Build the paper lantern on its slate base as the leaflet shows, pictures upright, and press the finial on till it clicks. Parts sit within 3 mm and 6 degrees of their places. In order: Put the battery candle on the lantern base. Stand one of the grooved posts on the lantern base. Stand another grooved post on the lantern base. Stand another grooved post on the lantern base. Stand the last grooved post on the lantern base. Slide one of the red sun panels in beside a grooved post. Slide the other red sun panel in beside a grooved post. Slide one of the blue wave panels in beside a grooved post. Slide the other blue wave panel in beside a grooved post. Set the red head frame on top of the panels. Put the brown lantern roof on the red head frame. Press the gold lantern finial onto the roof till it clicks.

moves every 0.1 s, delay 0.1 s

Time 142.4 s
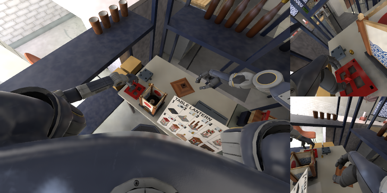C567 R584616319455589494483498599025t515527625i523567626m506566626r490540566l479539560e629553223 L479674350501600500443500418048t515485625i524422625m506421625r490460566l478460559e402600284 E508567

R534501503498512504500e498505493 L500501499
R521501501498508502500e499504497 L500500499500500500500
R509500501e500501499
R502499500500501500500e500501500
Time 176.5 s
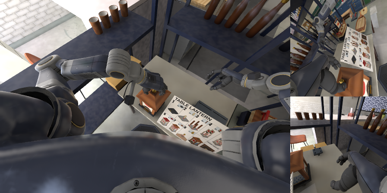C567 R594617321450587498495500600059t515510625i524583625m507583625r490540566l479539560e627566219 L513606300504600508400504498050t515486624i524421625m506421625r490460566l479461559e412578312 E508567

hold
hold
hold
hold
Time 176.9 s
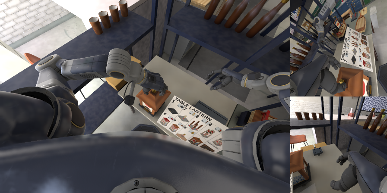C567 R594617321450587498495500600059t515510625i524583625m507583625r490540566l479539560e627566219 L513606300503600508400504498050t515486624i524421625m506421625r490460566l479461559e412578312 E508567

hold
hold
hold
hold
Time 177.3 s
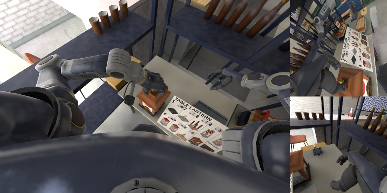C567 R594617321450587498495500600059t515510625i524583625m507583625r490540566l479539560e627566219 L513606300503600508400504498050t515486624i524421625m506421625r490460566l479461559e412578312 E508567

done
